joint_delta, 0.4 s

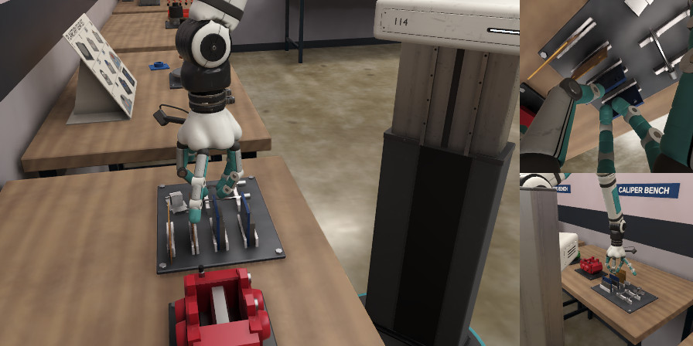R joints 23 50 101 0 29 -161, 544 -206 101, 0 0 -100, -73 68 0, 16, tips 0 -17 146, 112 -37 129, 9 12 146, -9 12 146, -112 -37 129. Torso joints 913. Base. Camera 1065 306 499, -70 -55 -45, -61 79 -1

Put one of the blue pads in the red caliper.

R497507491499505495501t500500500i501500500m500501501r500501501l499500500 B500500500
